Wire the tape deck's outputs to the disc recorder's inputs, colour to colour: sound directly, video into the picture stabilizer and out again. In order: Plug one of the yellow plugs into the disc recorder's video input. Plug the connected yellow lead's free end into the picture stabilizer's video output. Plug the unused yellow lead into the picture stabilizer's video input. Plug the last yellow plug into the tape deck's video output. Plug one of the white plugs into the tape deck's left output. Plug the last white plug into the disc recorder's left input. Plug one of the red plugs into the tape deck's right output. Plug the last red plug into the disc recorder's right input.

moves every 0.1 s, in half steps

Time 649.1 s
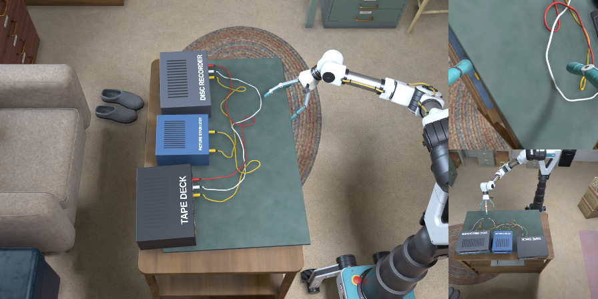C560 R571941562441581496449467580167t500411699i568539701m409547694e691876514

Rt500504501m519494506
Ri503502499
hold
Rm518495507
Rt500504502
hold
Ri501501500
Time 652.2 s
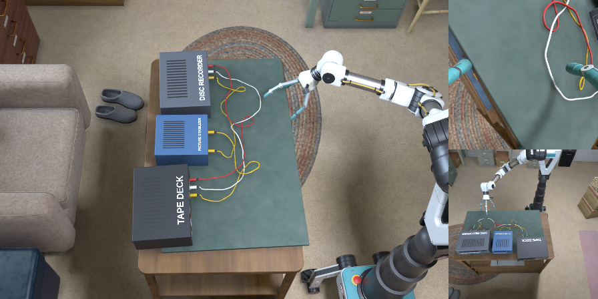C560 R570941562441581497450467580167t500410698i568539701m409547694e691877514

Rt500506501i504502499
Rt500506502m519495506
Rt500507502i500500499m520494506
Rt500506502i501500500m519495506
Ri501501500
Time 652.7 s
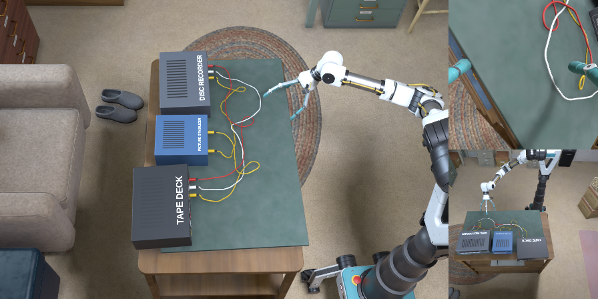C560 R570941562441581497450467580171t500410698i572541700m409547694e691877514

Rt500506502i502501500
Rm518496507
Rm519495507
Rt500507502i498499500m520494507
Rt500508503i497498501m522494507
Rt500509503i496498501m523493507
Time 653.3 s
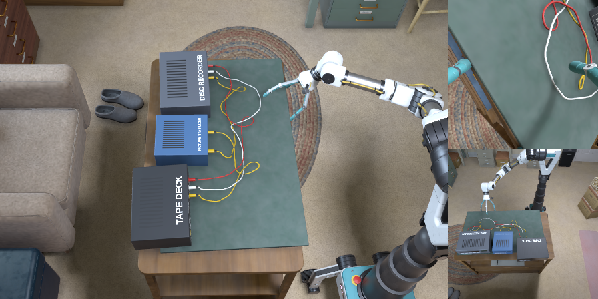C560 R570941562441581497450467580170t500409698i571541701m409547694e691877514

Ri498499500m522493507
Rt500510502i498499500m524492507
hold
Rt500509502i501500500m522493507
R475502487t500507502i502502500m520494507
R482502497t500506502i503502499m519494507
R494502509i503502499
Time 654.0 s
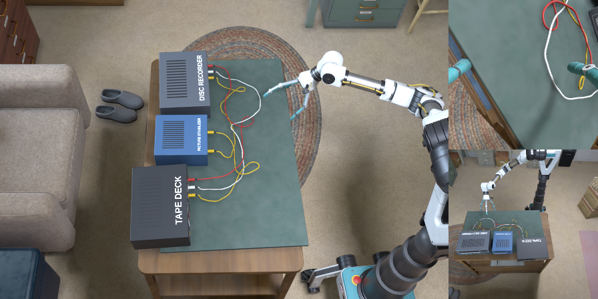C560 R570941562441580497451467580170t500410698i570541701m409547694e691877514

R507502519t500506502m518495506
R520504524
R531506525
R532506519
R524504511t500499500i503502500m503500502
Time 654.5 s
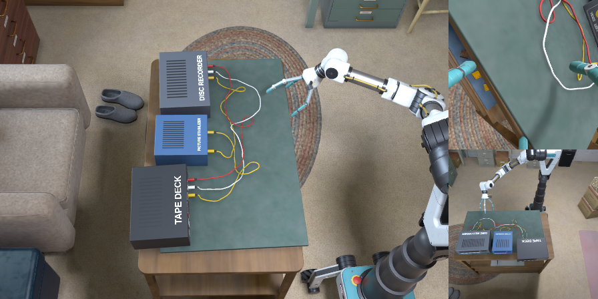C560 R574941566438578495453467582156t500415700i572542700m427543699e693877513

R515502504
Rm499501500
hold
hold
R501496496
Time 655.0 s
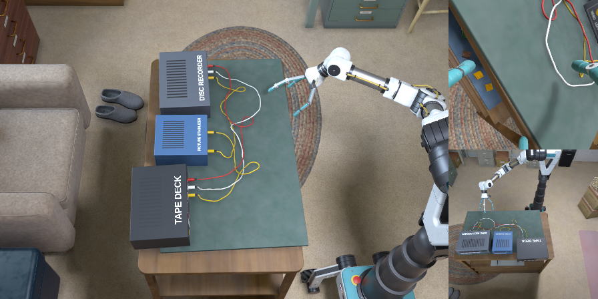C560 R576942567437577494453468582160t500414700i575544700m426543700e694877513

hold
R502494499
R506482500
R514464502
R527438507
R538416512500504500500
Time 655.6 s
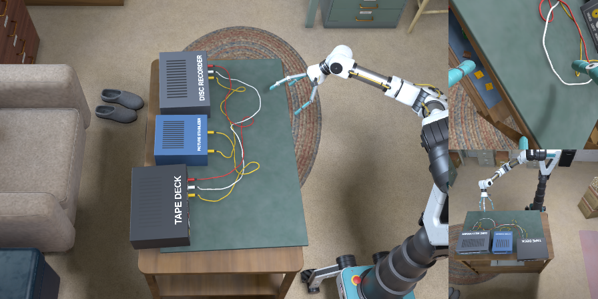C560 R578937567437577494453468582160t500414700i575544700m425543700e696876513

R554406521499512498500
R565408528495524495500
R568426531494534492500
R567444535492540490500
R565458534492544490500
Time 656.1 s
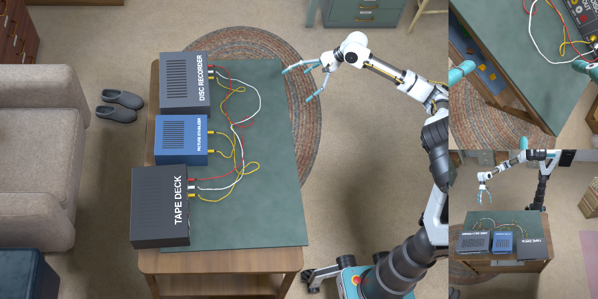C560 R590921573439580502466472590160t500414700i575544700m425543700e705872512

R563464534492546490500
R561466533492546490500
R561466535492546490500
R561466535492546490500
R561466535493546488500
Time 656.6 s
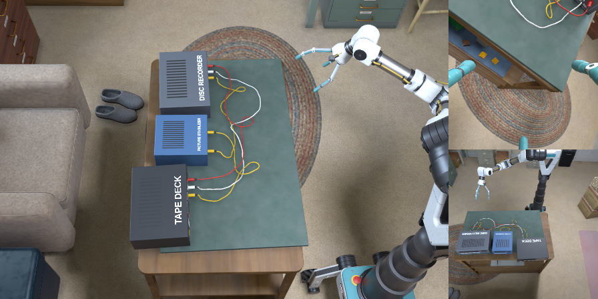C560 R602915581447584514492479597160t500414700i575544700m425543700e710871510

R561466535495546488500e508484508
R561466535495546488500
R560466537492546490500
R559466535492546490500
R558466537492546490500
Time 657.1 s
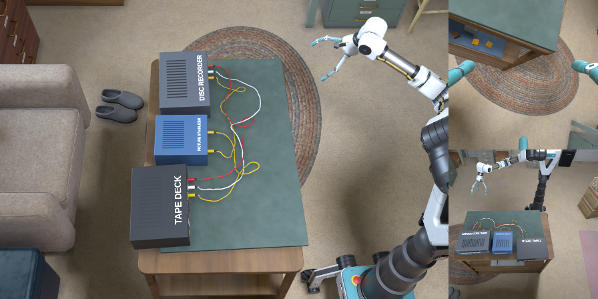C560 R616909589460588525523483596160t500414700i575544700m425543700e711869511

R558468537493546488500
R560468537493546488500
R558468537493546488500
R558466537492546490500e485472525
R558466537492546490500
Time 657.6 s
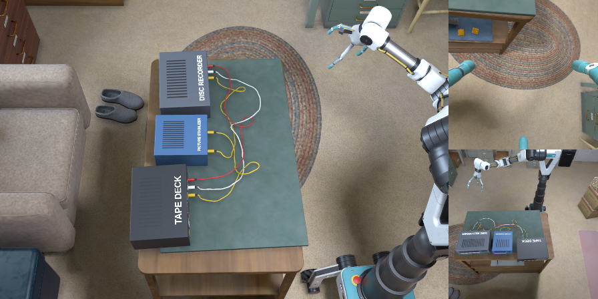C560 R631903599478593530554486583160t500414700i575544700m425543700e709865515

R555468536494544490500
R551470533494540490500
R541476526496532491500
R532480519498526493500
R522486512499516496500
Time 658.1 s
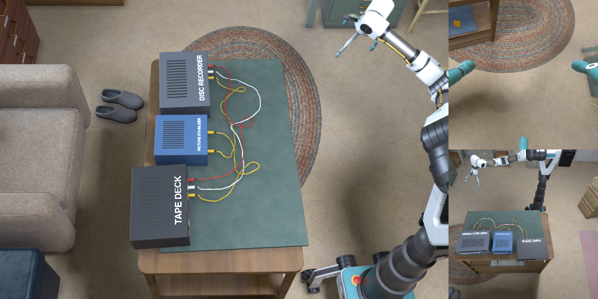C560 R641898605492595531573485567160t500414700i575544700m425543700e707861519

hold
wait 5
R499498498
hold
hold
R499498498 B500500501
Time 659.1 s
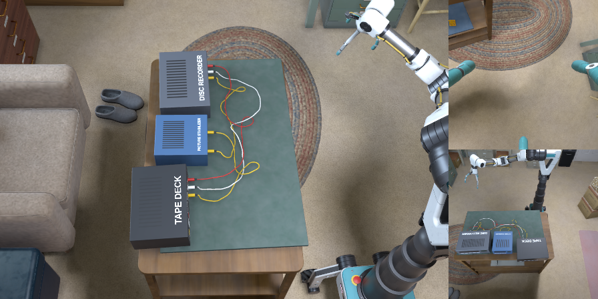C560 R643897606493595531575484564160t500414700i575544700m425543700e706860519

B499498506
B499496513
B498494521
B497492529
B496490536
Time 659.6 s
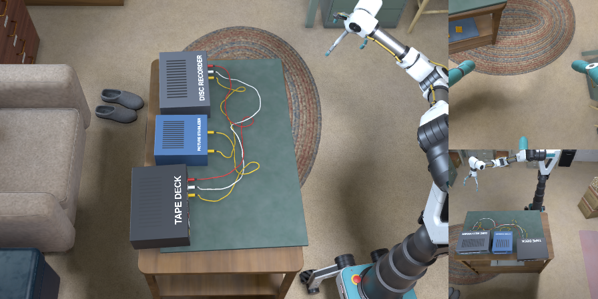C560 R628897606491595530570484570160t500414700i575544700m425543700e699860523

B496489542
B495487549
B495485555
B494483561
B494482566
